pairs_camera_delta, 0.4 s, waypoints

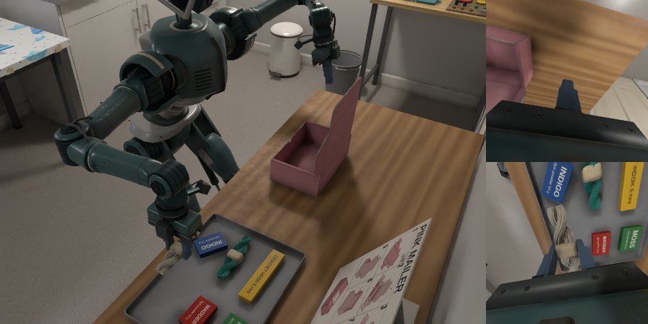R -145 196 985, 0 78 62, 86 32 -40, 36. L 289 -275 1470, 23 84 50, 52 -54 66, 0. Base. Camera 1682, 0 -78 -63

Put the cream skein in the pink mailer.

R: position x=+80 y=-89 z=+95 rotation rx=+0.1 ry=+0.5 rz=+0.2 grip=-6 | base forward=+0 left=+0 turn_left=+0.0
